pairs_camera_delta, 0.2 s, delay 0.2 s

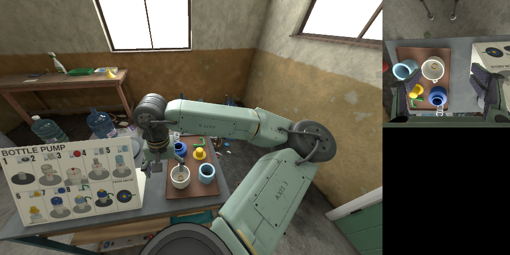R -93 153 458, 0 77 64, -100 6 -8, 102. Base. Camera 589, 0 -76 -65

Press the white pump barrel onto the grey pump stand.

position x=+42 y=+18 z=+66 rotation rx=+0.4 ry=+0.1 rz=-0.1 | base forward=+0 left=+0 turn_left=+0.0
